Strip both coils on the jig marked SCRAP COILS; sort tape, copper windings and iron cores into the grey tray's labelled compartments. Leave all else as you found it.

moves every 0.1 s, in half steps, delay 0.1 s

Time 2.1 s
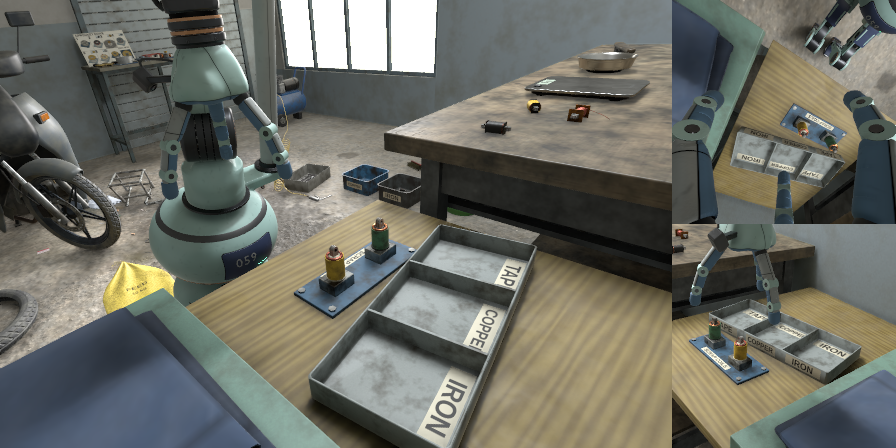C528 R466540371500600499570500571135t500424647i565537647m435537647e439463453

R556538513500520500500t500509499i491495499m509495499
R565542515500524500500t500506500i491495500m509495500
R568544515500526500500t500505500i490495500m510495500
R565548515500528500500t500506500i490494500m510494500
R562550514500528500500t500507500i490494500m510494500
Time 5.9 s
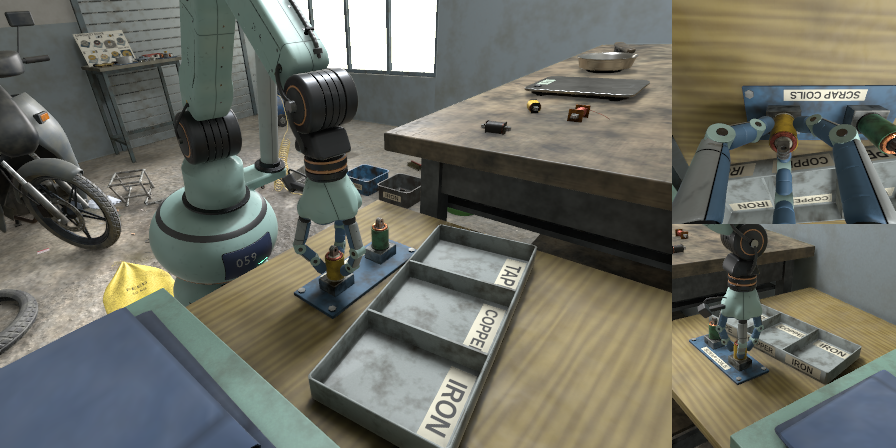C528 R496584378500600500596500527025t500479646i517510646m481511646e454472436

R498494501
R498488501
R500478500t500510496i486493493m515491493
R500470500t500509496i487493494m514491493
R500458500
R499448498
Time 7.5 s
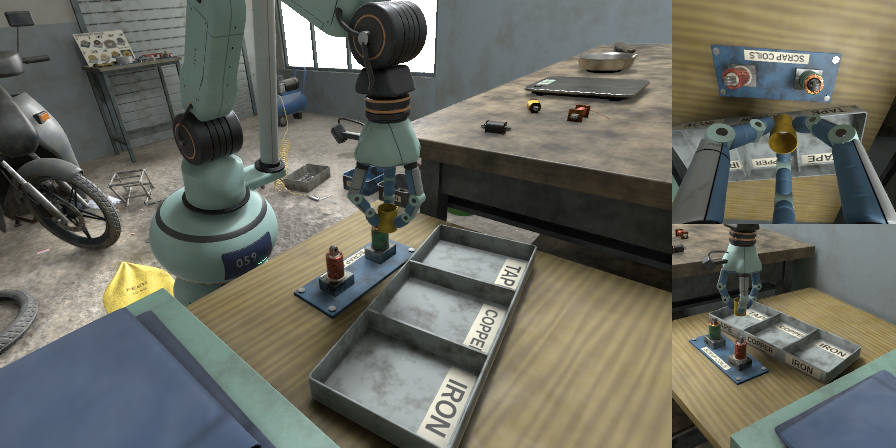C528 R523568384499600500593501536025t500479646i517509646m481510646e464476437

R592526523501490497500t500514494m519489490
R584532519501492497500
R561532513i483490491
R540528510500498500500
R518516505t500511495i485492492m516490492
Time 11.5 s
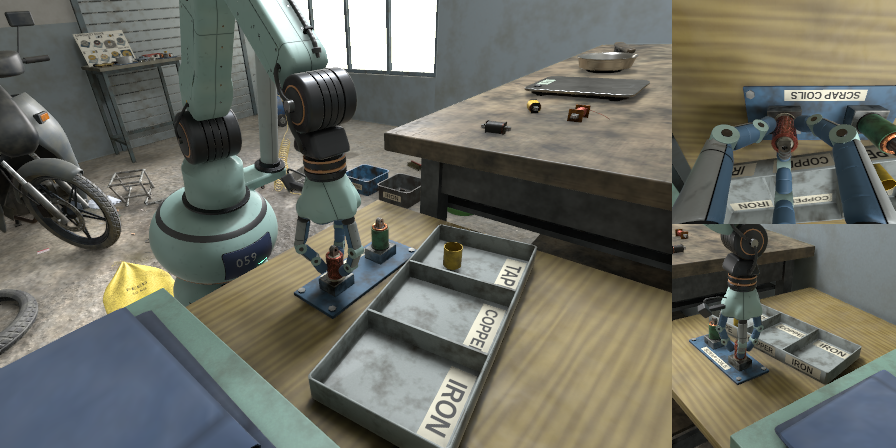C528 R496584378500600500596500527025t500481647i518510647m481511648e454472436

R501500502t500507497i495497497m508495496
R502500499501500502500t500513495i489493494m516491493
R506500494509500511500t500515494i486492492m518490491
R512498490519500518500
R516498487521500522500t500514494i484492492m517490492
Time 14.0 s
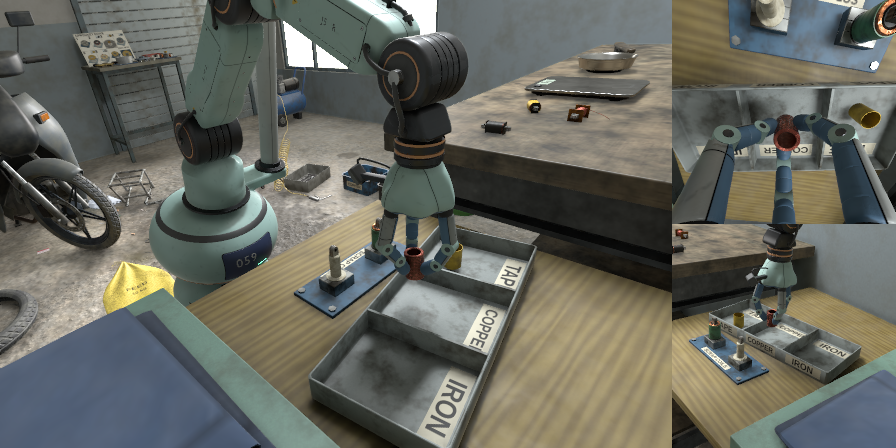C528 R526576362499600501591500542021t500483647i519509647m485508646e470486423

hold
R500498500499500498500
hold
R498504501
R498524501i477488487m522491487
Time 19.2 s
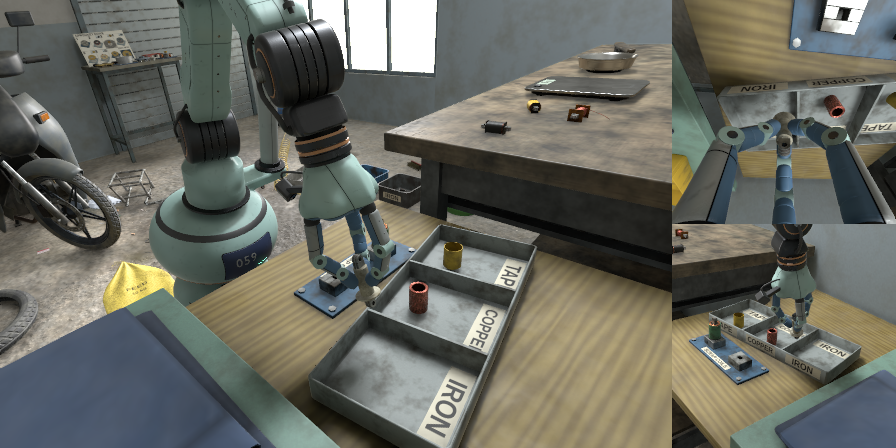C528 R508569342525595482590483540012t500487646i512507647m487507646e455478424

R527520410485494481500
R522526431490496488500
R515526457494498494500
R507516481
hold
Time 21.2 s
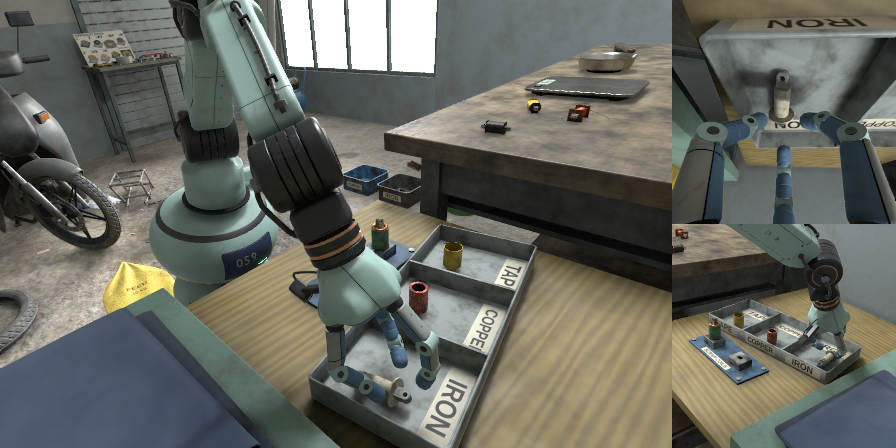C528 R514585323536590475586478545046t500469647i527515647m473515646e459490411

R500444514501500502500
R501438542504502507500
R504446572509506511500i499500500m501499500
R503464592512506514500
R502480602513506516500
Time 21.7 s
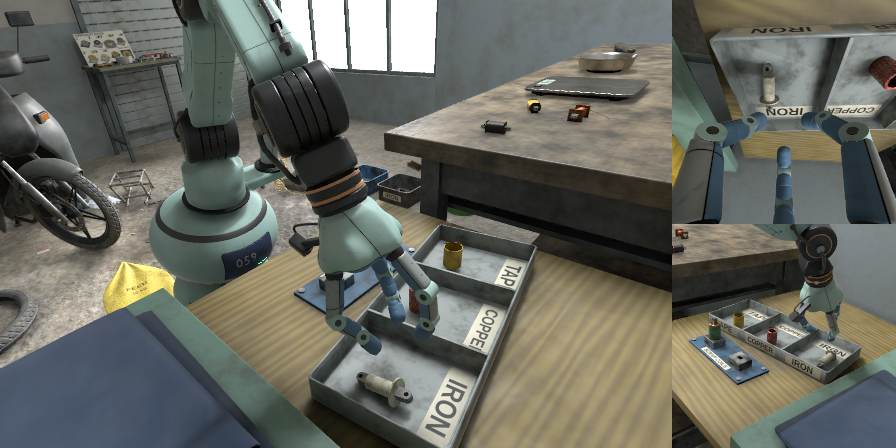C528 R514573332532592477588480543046t500469647i527516647m473515646e458483419

R503490603514508517500
R505492607515508519500
R504494605515508519500
R503494606517508518500
R503494606517508518500
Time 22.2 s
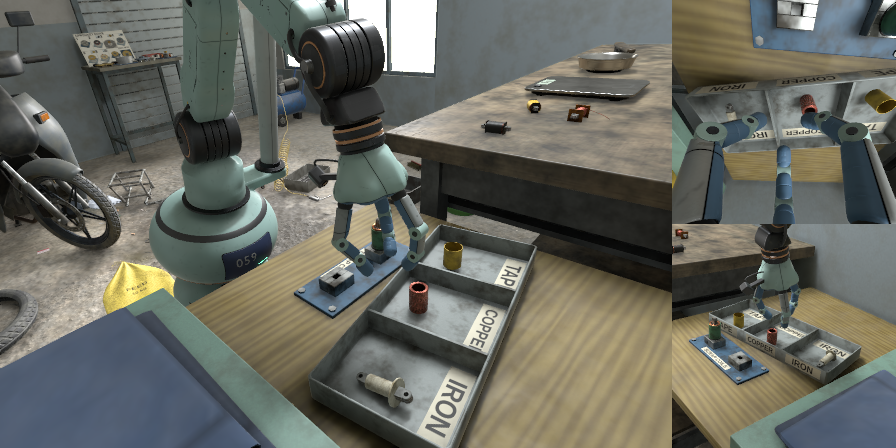C528 R515569363515598488594490534045t500469647i526515647m474515646e457473435

R504496605514506517500
R504498605513506516500
R504506600513506513500
R503520592508504509500
R501540571505500504500
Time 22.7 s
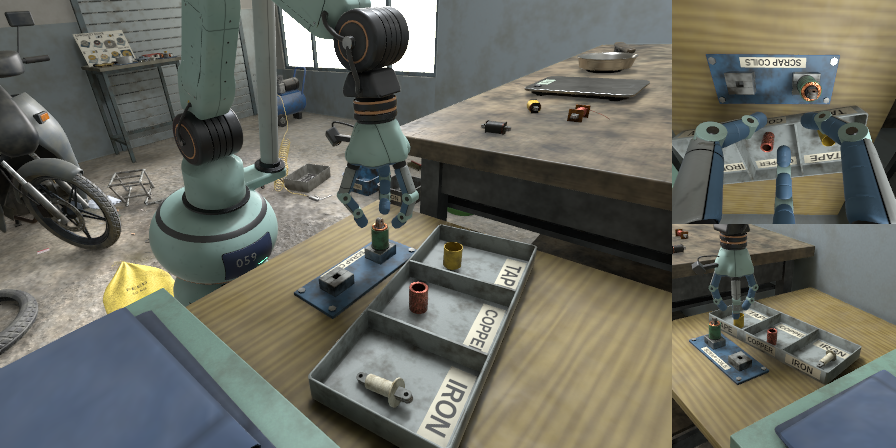C528 R516569391501600498596499527045t500469647i526515647m474515646e455469444

R502558539504500502500
R500566514t500506500i495497500m504498500
R501554502
R500536500t500506500i495497500m504498500
R500516500t500506500i495497500m504498500
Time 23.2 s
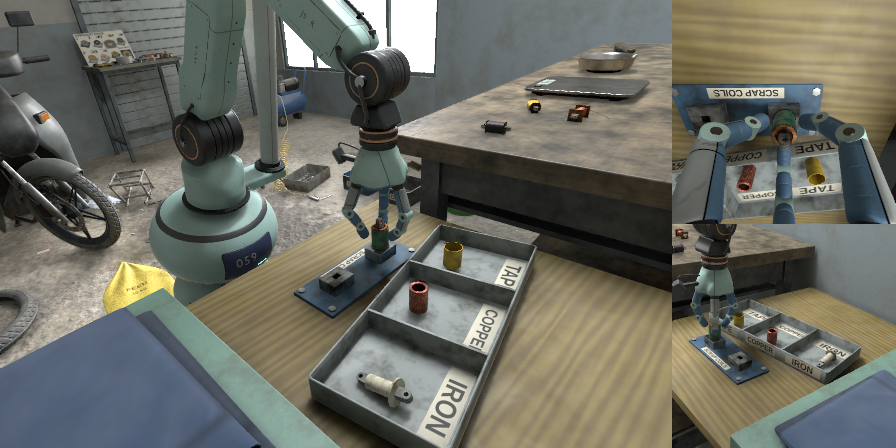C528 R516583398500600500596500527036t500474647i522513647m477513646e460472441

Rt500506500i495497500m504498500
R500500500t500506499i495497499m504498500
Rt500501499i500499499m504498500
Rt500504498i496497498m503498499
Rt500510496i489493495m509494495
R500498500t500514495i484491493m513492493
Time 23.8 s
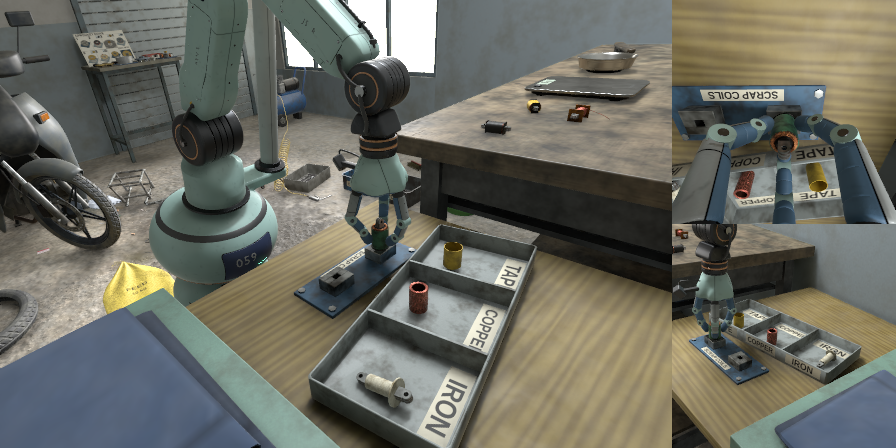C528 R516584398500600500596500527027t500479647i518511647m481511646e460472441

R500494500t500513495
R500484500i485491492m514493493
R500474500i486491493m513493494
R500466500
R500456500
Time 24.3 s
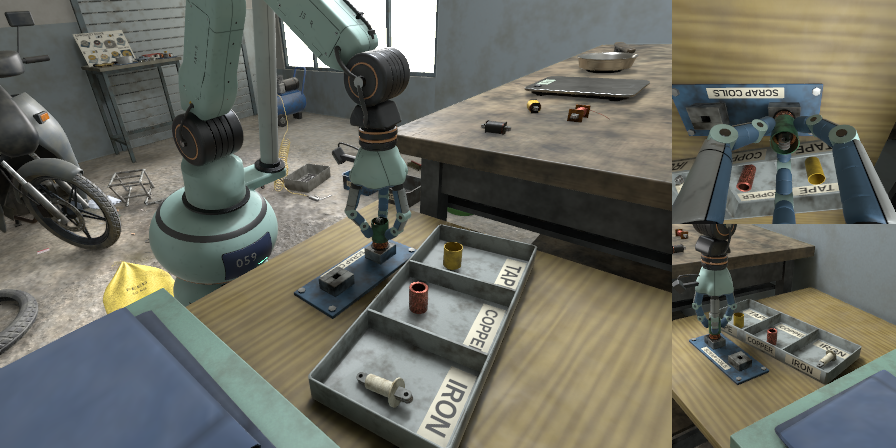C528 R516579398500600500596500527025t500480647i518511647m482511646e458470443

R500446500
R500438500
R509442496
R529462490500498500500
R553486479500494500500
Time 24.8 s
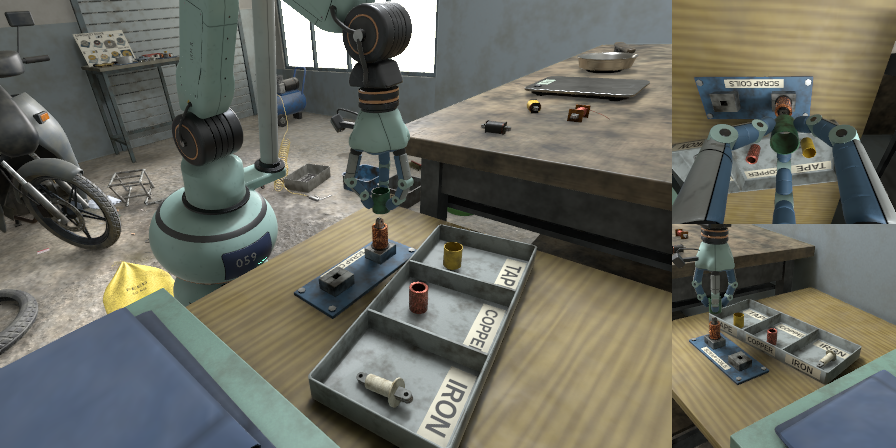C528 R519565397500600500596500527025t500480647i518511647m482511646e455469445

R577508468500490500500
R593520463500488500500
R598528464500486500500t500513494i484490491m515492492
R596530463499486498500t500514493i482489490m517491491
R592536466499488498500t500516493i480488489m518490490
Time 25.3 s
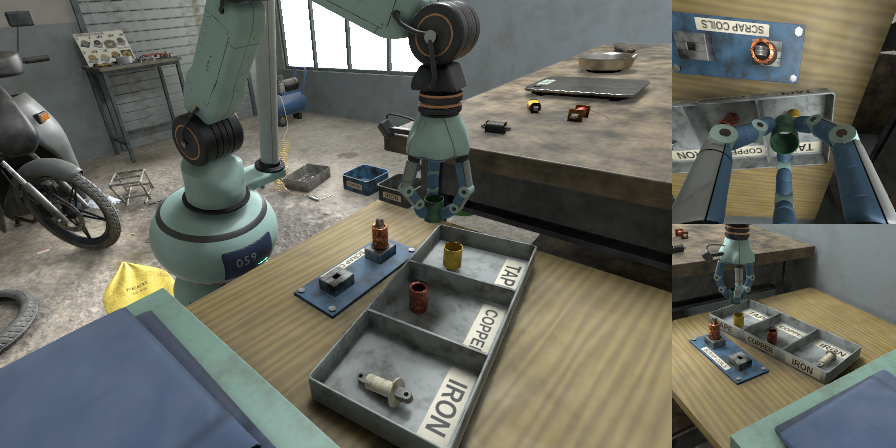C528 R542570388499600500593501538025t500481647i518511647m482511646e474482434

R580538469499490498500
R557536477
R534526487499498498500
R516514495t500514494i481489490m517490491
Rt500511496i485492493m513493494
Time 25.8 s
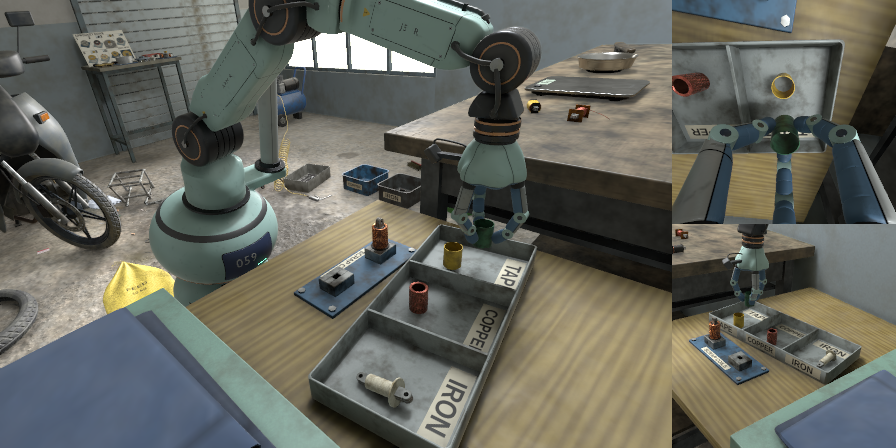C528 R556578383499600500591501542025t500481647i518511647m482511646e485495429

Rt500511495
hold
R500508500
R498530501
R497548499
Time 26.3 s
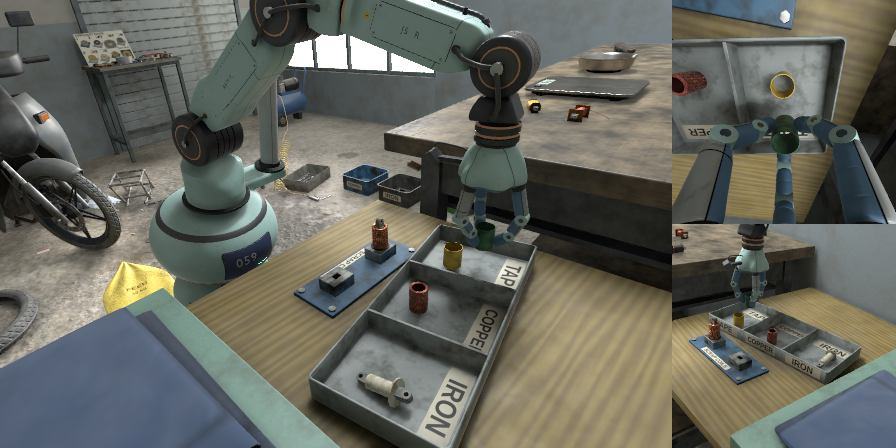C528 R556579383500600500591500542025t500481647i518511647m482511646e485495429

R497552499
R498544501t500506497i491494496m508495496
R498530501t500501500i498499500m501499500
R500514500t500498500i501501500m499501500
R500506500t500497500i503502500m497502500
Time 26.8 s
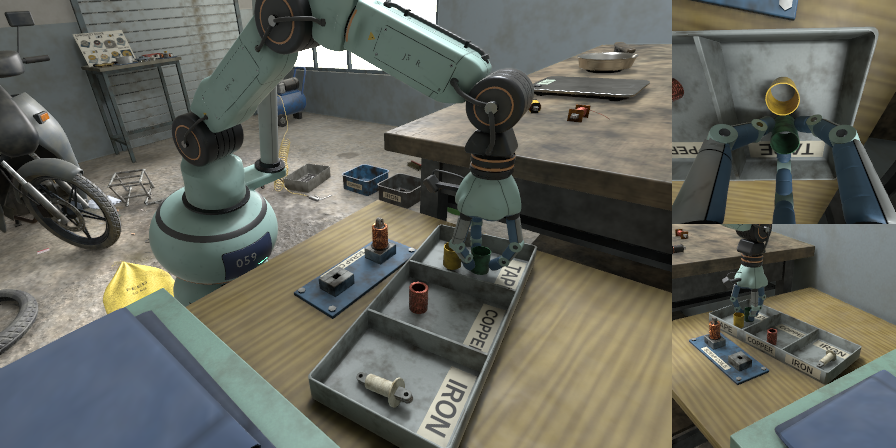C528 R555590383500600500591500542027t500479647i519512647m480511647e487498427

Rt500492499i507504499m494504499
Rt500492499i507503499m493504499
Rt500495500i504502500m497502501
Rm499500501
R500486500
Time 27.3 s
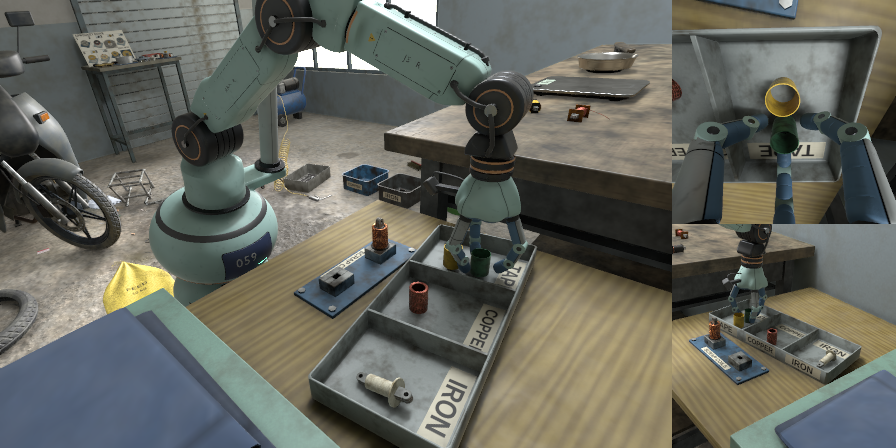C528 R555590383500600500591500542043t500471647i525515647m474515647e487498427

R500464500
R494440502500502500500i500499500
R483424507500504500500
R461428516500508500500
R435444526500510500500
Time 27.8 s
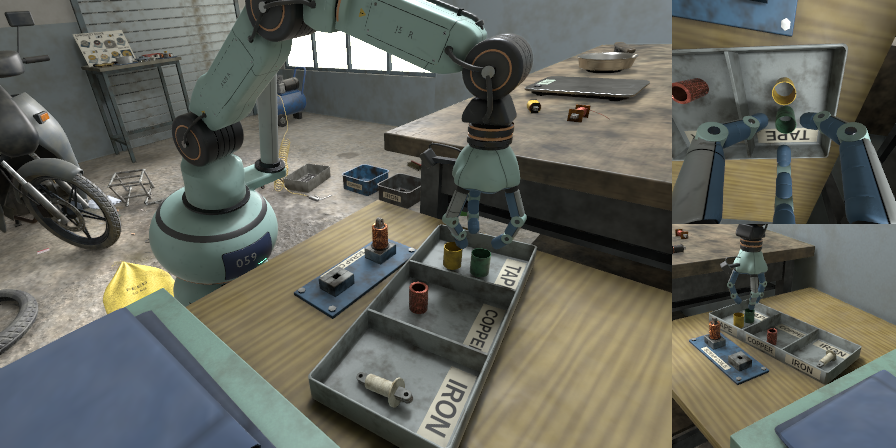C528 R553577384500600500592500540043t500471647i526515647m475515647e483493429

R418462532500510500500
R409476536501510502500
R406488535501510502500
R406494535501510502500
R415504534501510502500
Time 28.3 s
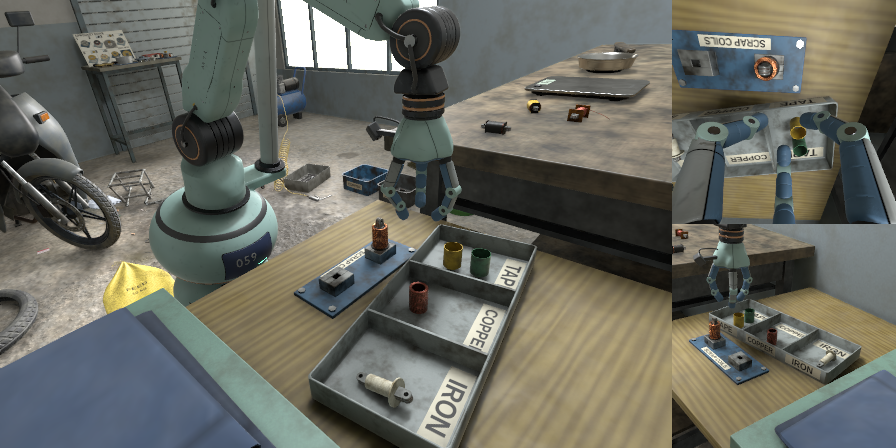C528 R527569394501600499595500530043t500471647i526514647m475515647e462473441

R430520529
R453540519501504502500
R477558508
R492558503t500505500i495497500m505497500
R498548501
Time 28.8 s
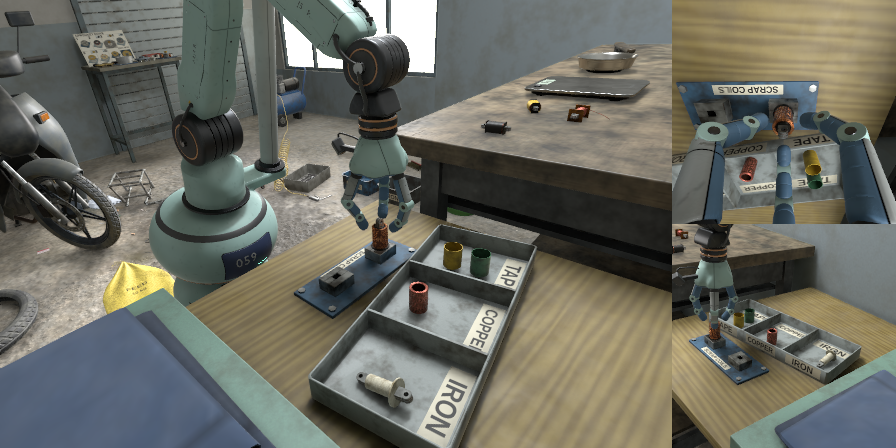C528 R516580399500600500596500527040t500472647i525514647m475514647e458470443

R500530500t500505500i495497500m505497500
Rt500505500i495497500m505497500
Rt500505500i495497500m505497500
Rt500505500i495497500m505497500
Rt500501500i494497500m501500500
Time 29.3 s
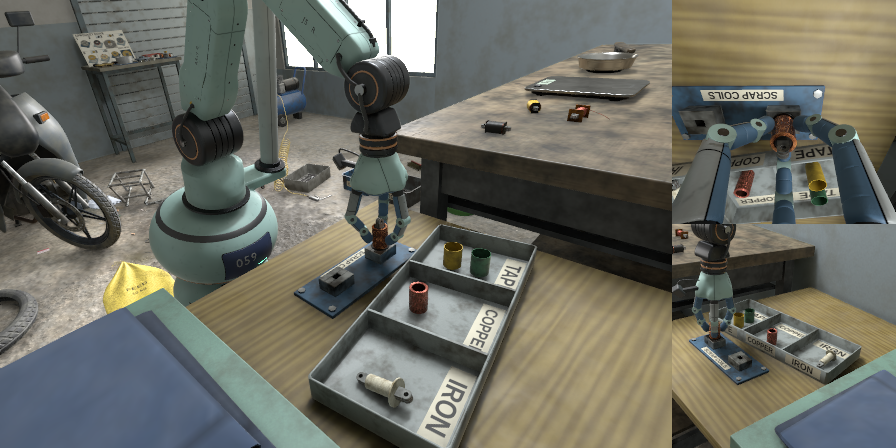C528 R516584399500600500596500527025t500480647i517509648m482510648e459471442

Rt500504498i495498497m505497497
Rt500510495i488494493m513493493
R503500498506500506500t500513494i485492491m517490491
R509500492515500516500
R513498487520500520500
R515496486519500518500t500513494i484492491
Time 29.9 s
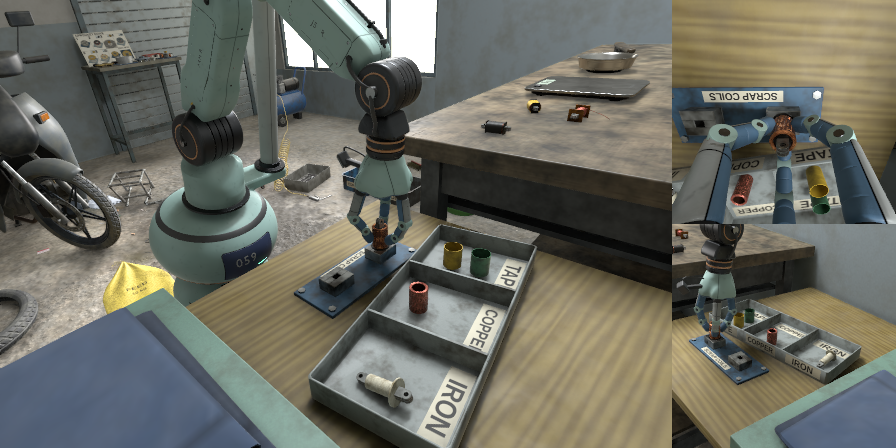C528 R517584398490599509596507527022t500479647i517508647m485509646e465476437

R513492487513500513500t500516492i480491489
R511488491t500518491i477490487m514491492
R507478493499498498500t500519491
R503470498492498491500i475491486
R500460500487500487500m512490493
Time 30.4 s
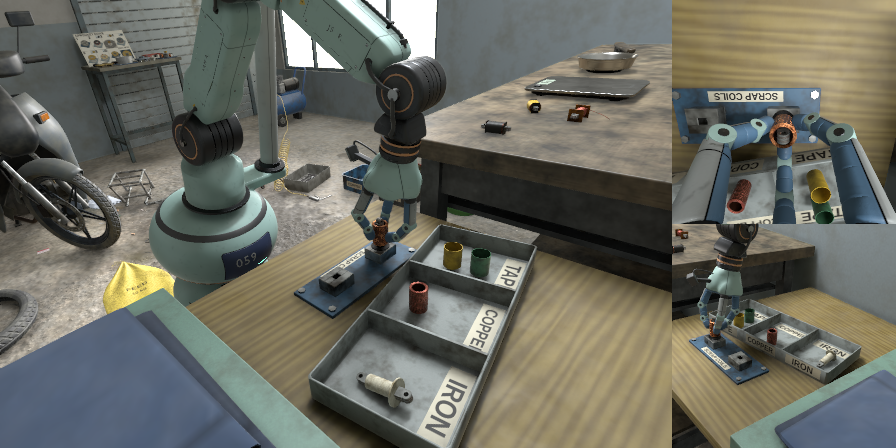C528 R517581398487598513596509528022t500479647i519507647m487508645e466477436

R498448501485500484500
R498438501486500485500
R500432500488500489500i478489487m516488490
R505442489493500493500t500515493i484489490m516490490
R511462473498498497500t500512495i490489493m516493492
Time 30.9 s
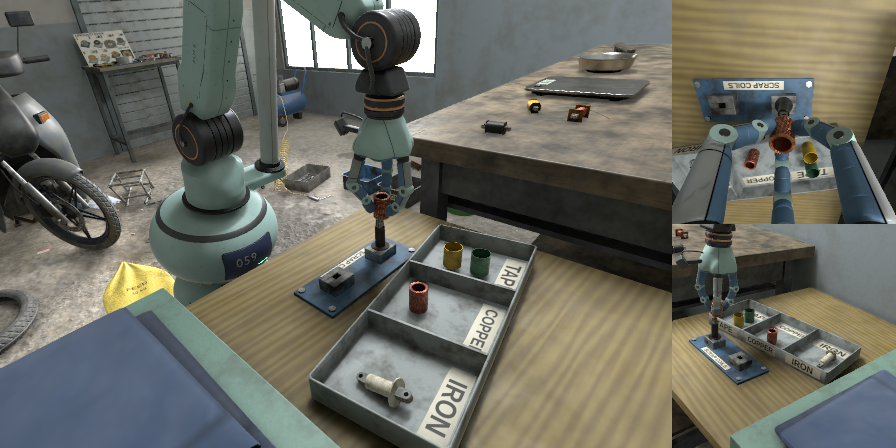C528 R517566397498600502596502527021t500481646i513510646m481507647e456469444

R523484451500496500500t500513494i489488492m518493491
R533504433500494500500t500515493i487487491m519492490
R537516421499490498500t500516492i484486489m521490488
R539522414498488497500t500517492i483486489
R539524414498488497500
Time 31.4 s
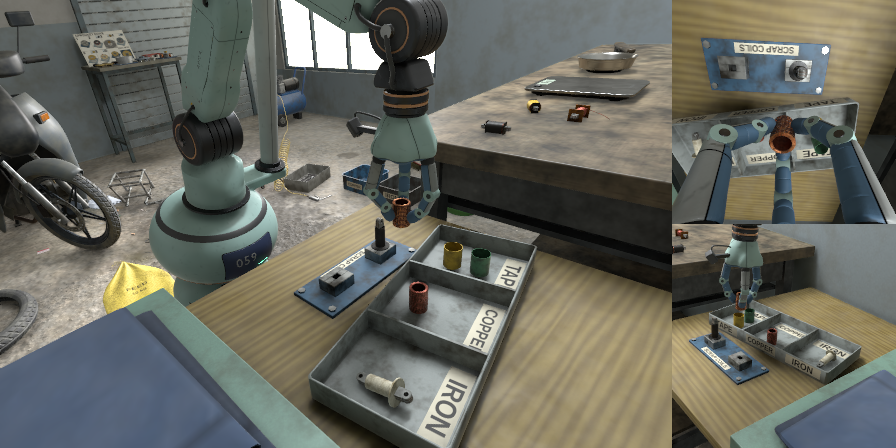C528 R525567379499600502594501534021t500481646i515509646m483508647e465478433

R539524414498488497500
R535528419497490499500
R534532428497492499500
R530532440498494497500
R520530458
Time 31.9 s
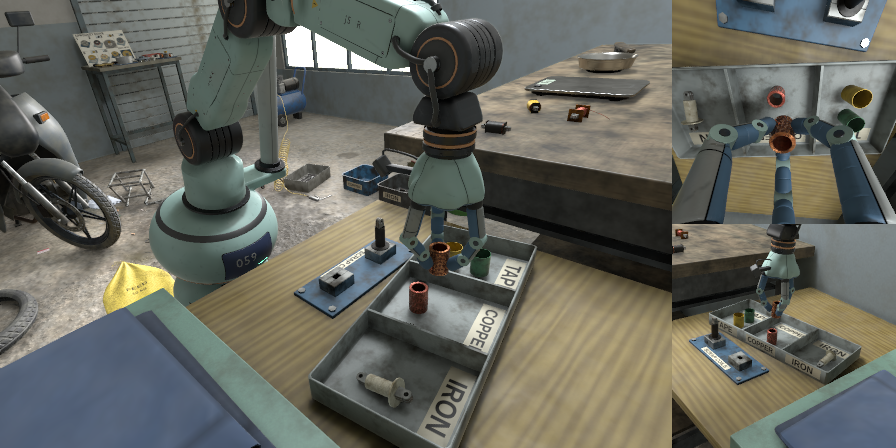C528 R535574358500600501591500542021t500481646i515509646m483508647e476494419

R511520476499498498500
R503508491
Rt500512494i489488493m515494493
hold
hold
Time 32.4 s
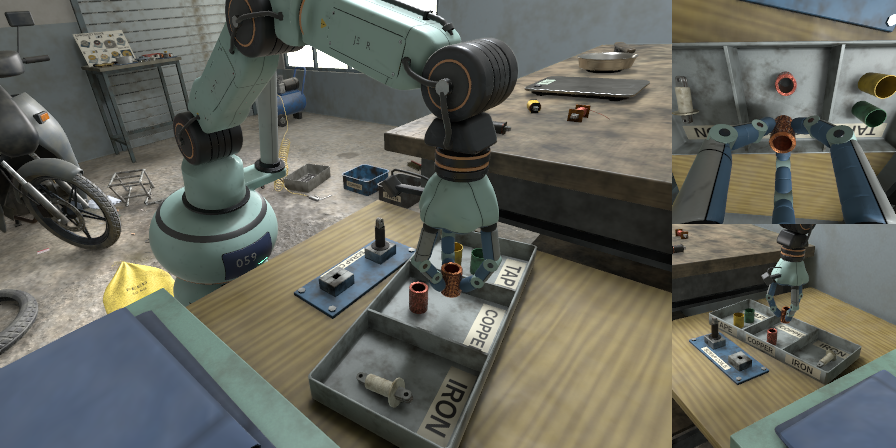C528 R536577355500600501590500543022t500480646i516508646m484509647e477498417

R500524500
R502548499
R503556501i486492492m512491493
R501550502t500510496i489494494m509493495
R500534500t500503499i496498499m503497499
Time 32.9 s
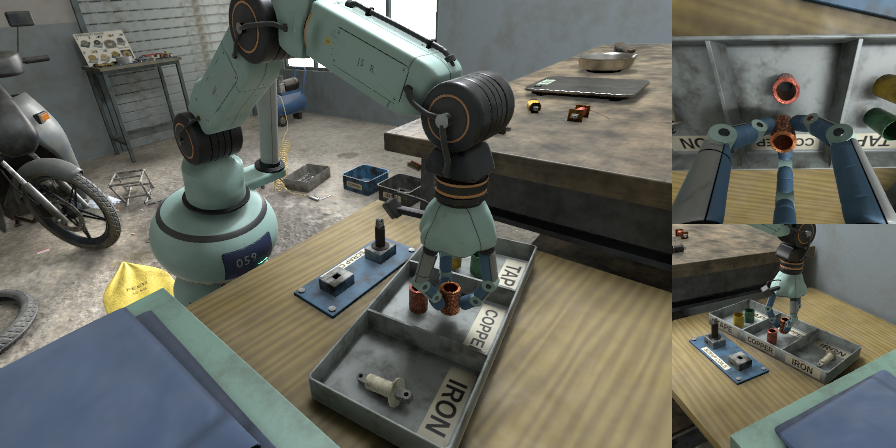C528 R536587355500600501590500543022t500480646i517507646m485511646e478500416

R498518501t500499500i501500500m499501500
R500508500t500497500i502501500m497502500
R500502500t500495500i504502500m496503500
Rt500492500i507505500m492503500
Rt500495500i505505500m494502500
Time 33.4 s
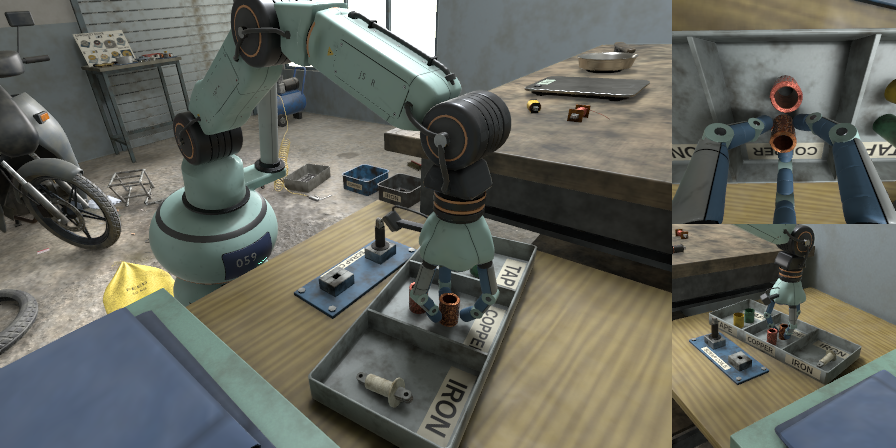C528 R536590355500600500590500543034t500474647i522510647m480513647e479501415

Rt500498500
R500490500
R500466500i500501500
R499442506500502500500
R490426518500506500500
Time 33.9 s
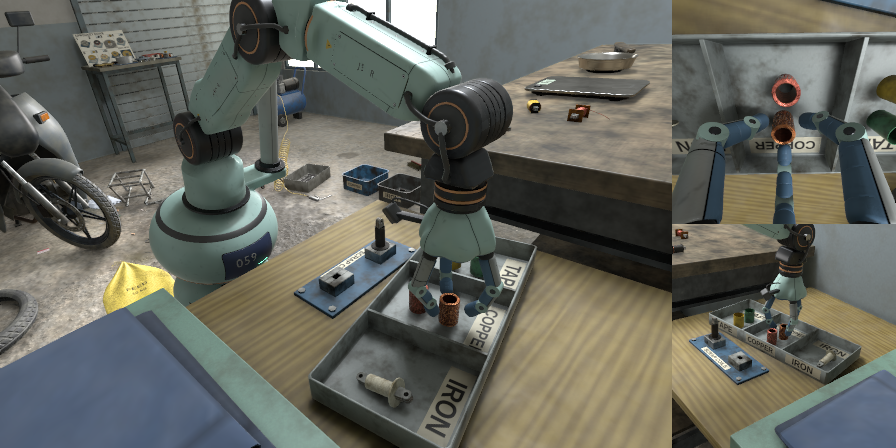C528 R536584356500600500591500542040t500472647i525514647m476514647e478499416

R482426538498508501500t500501499i498499499m501498499
R469442566500508500500t500506498i492495497m508495497
R461460586500510500500t500501500i498499500m501499500
R455476592501510502500t500506498i492496497m507496497
R454486595501510502500t500499501i501501501m499501501
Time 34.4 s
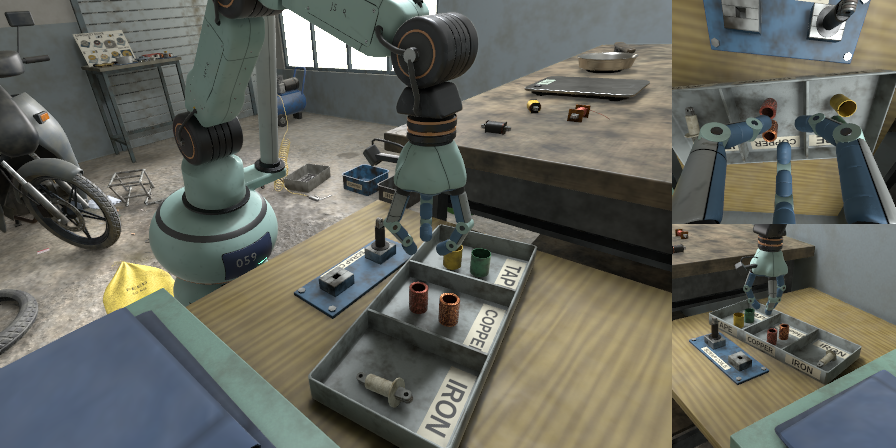C528 R529570371501600499594500535032t500475646i520511646m480512645e470484427

R456492596501510502500t500505499i493496498m507496498
R456498593501510502500t500498501i501501501m498501501
R460512584503508501500t500505499i494496498m506497498
R469530566t500499501i504502502m496502502
R482548538501502502500
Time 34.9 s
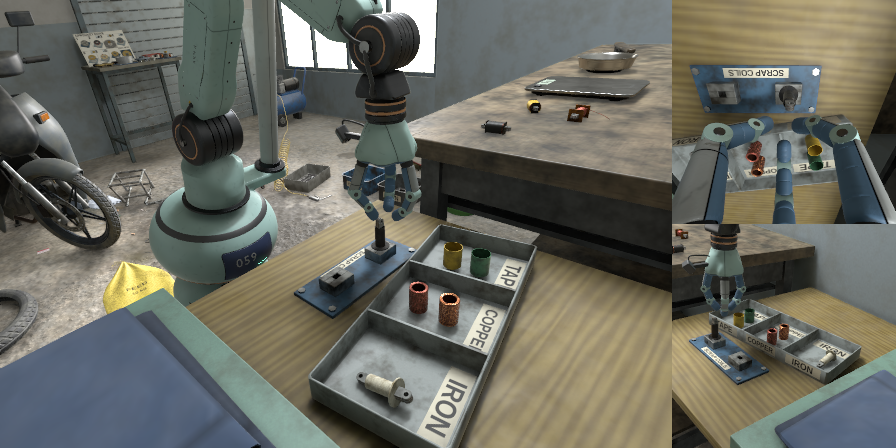C528 R517572396500600500596500527022t500479645i516509645m484509645e456470444

R494558516t500502501i499500502m500500502
R498552504
R500536500t500504500i496498500m504498500
R500516500t500504500i495497500m504498500
Rt500504500i495497500m504498500
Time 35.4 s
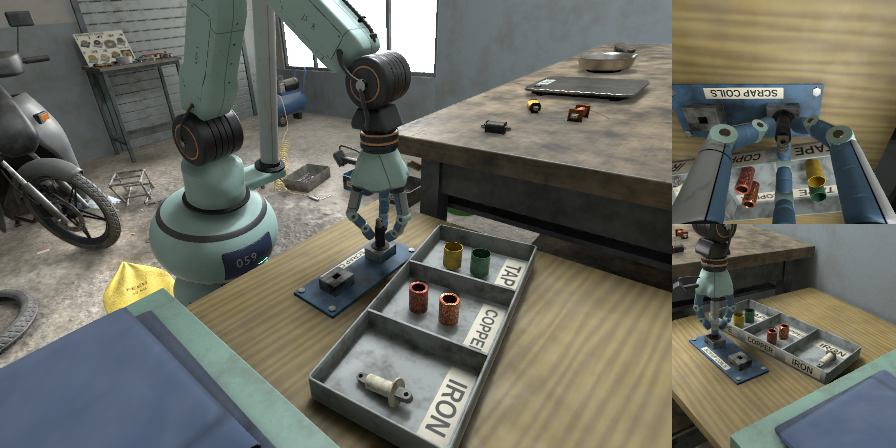C528 R516583398500600500596500527020t500481646i515509647m484509646e459471442

Rt500504500i495497500m504497500
Rt500499500i499499499m504497500
Rt500502499i495497497m503498498
Rt500509496i488493493m511494494
R499498498t500513494i484491491m514492491
R499494498
R500486500i484491490m514491491
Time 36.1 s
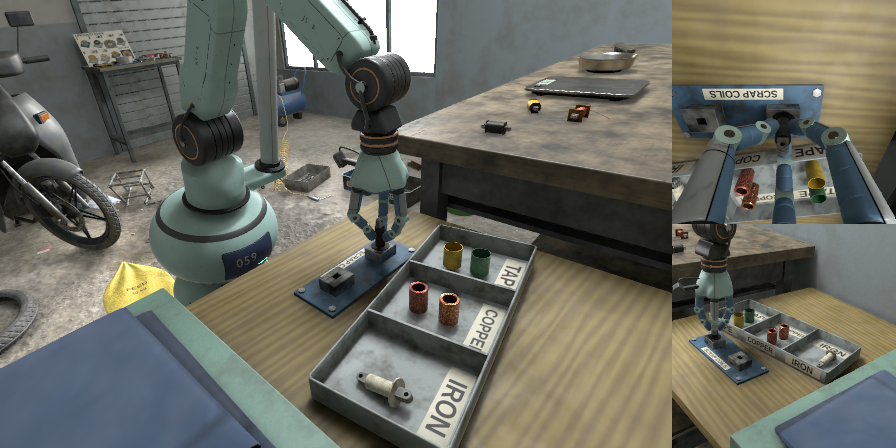C528 R516583399500600500596500527012t500485646i511507647m488508646e459471442

R500476500t500513494i482489489m516490490
R500462500t500514492i481488487m518489488
R500456500t500511495i486491492m514492492
R502454492499500498500t500510495m513492492
R503454472498498497500
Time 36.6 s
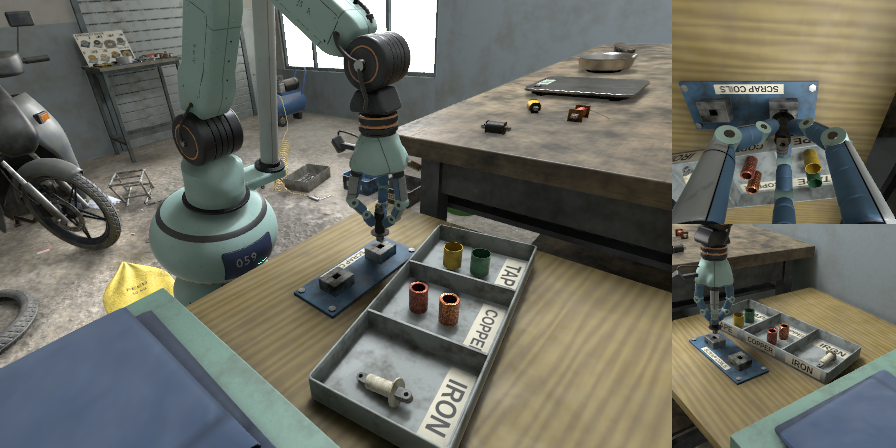C528 R516574398500600500596500527012t500485646i511506647m488507646e456469444

R503460446496498493500
R504478418493496490500
R505494399488492486500
R505502394483492482500t500512495i485491491m514492492
R503504395482492480500t500513493i483490489m516491490
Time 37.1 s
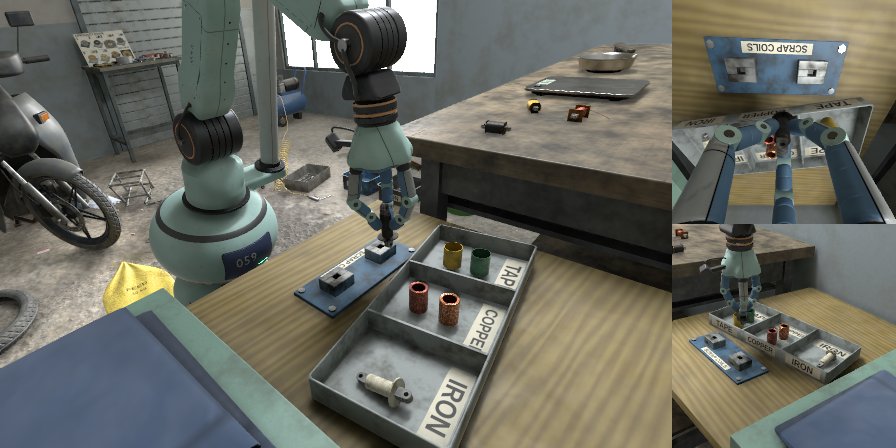C528 R518568376511599492594492532012t500485646i511506647m488507646e456471439

R506504396483490478500t500515492i482489487m518490488
R506506393483490478500i481488487m519489488
R505506394482492480500t500515492
R505508394482492480500
R505516399485492484500
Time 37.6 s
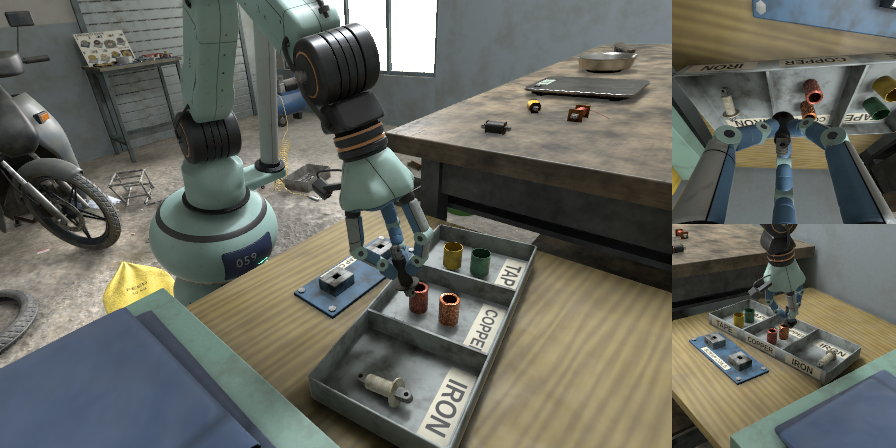C528 R519569350528594480589482541012t500485646i511506646m488507646e457475430

R505522413488494486500
R503526436
R502524460495500496500
Rt500514493i483489489m517490489
R501504497t500510495i487492492m513492492
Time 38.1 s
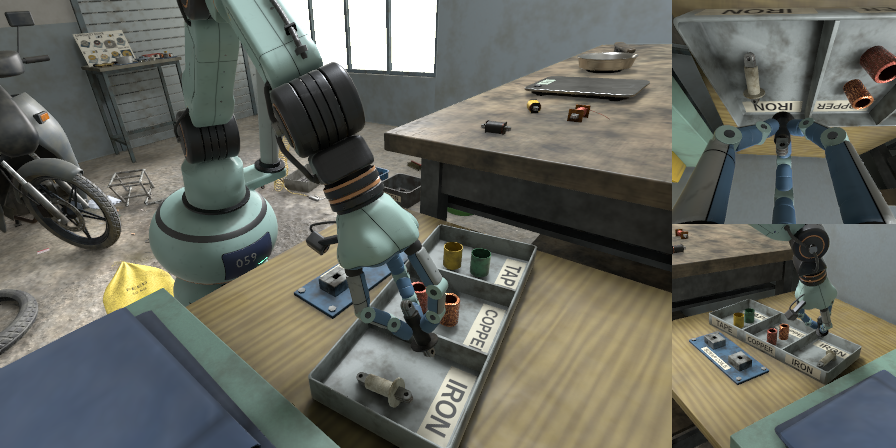C528 R520575332536590475586478545012t500485646i511506646m488507646e459484418

hold
R500500500t500511495
R500506500m513493492
R500524500
R500538500
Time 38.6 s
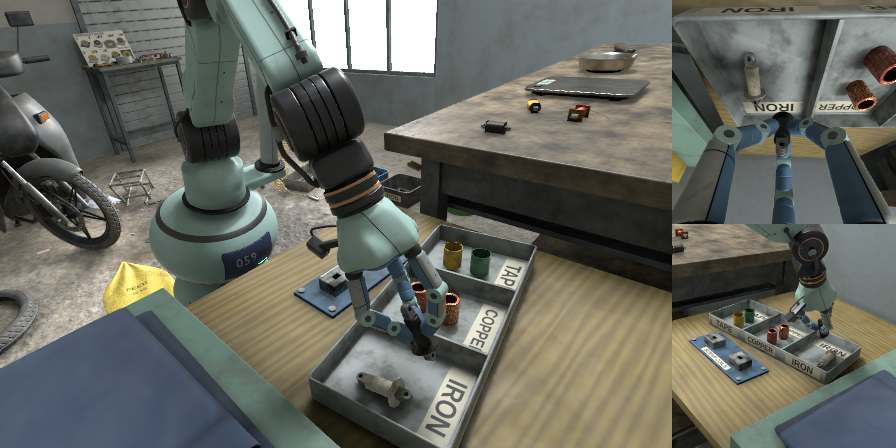C528 R520577332536589474586478545012t500485646i511506646m488507646e460485417

R501542502
R501536502t500507497i492495496m508495496
R500524500t500501499i499499499m501499499
R500514500t500498500i501501500m499501500
Rt500496500i503502500m497502500
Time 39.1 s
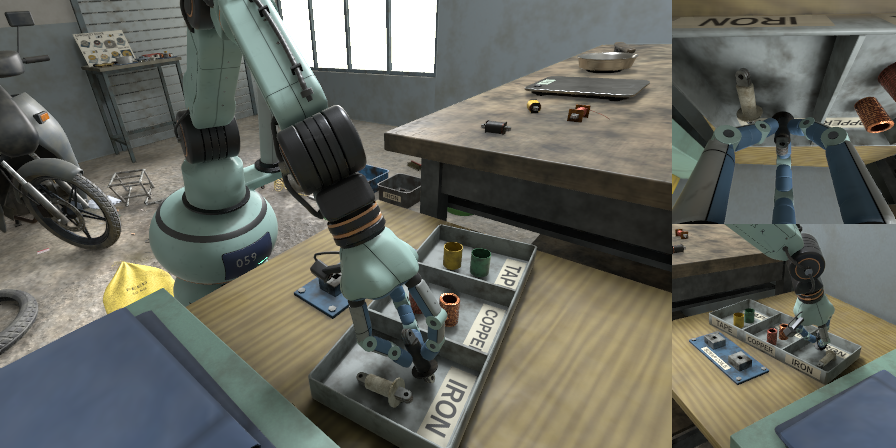C528 R520585332536590474586478545014t500484646i512507647m487507646e461487415

Rt500492500i509505500m493504500
Rt500486500i515509499m486508500
Rt500490500i512507500m489506500
hold
R500490500
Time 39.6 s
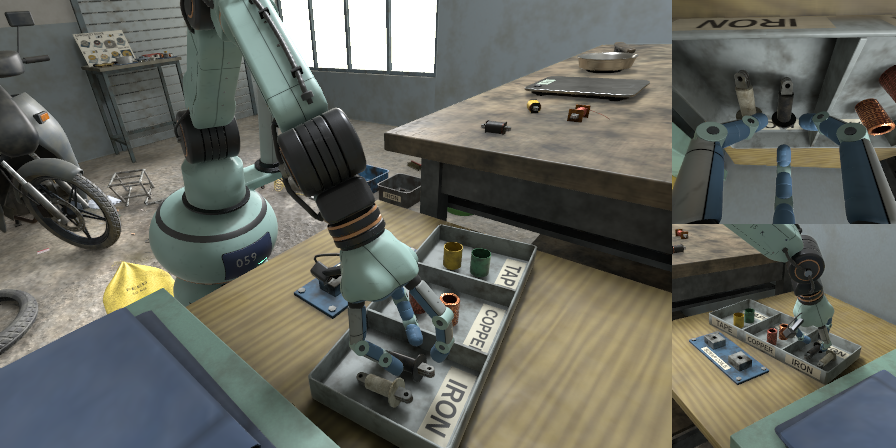C528 R520585332536590474586478545044t500470646i526515646m474515646e461487415

R500474500501500502500
R500452500506500506500t500488500i511506500m490506500
R498434501512500514500t500482500i515509500m485509500
R492428505514500522500
R480432513518500527500t500493500i507504500
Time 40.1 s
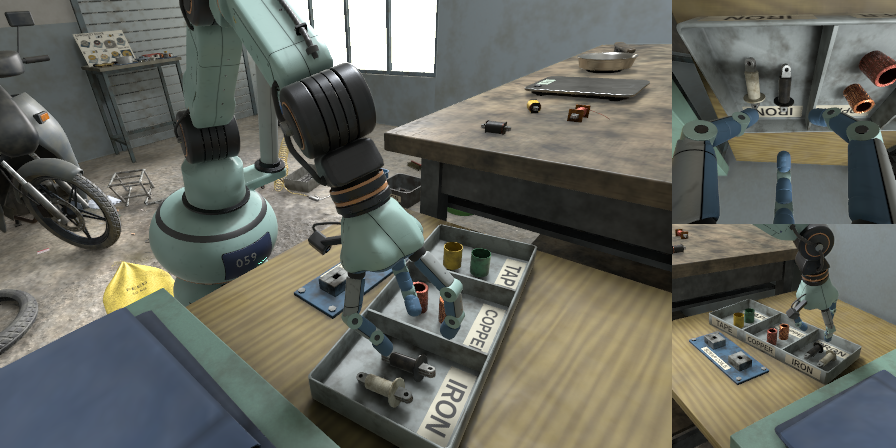C528 R519572333528594481588483544074t500454647i539523647m461522646e461486417

R465442523519500528500m497502500
R455454530519500528500
R452462532518500527500
R457470529514500522500
R465478523511498517500
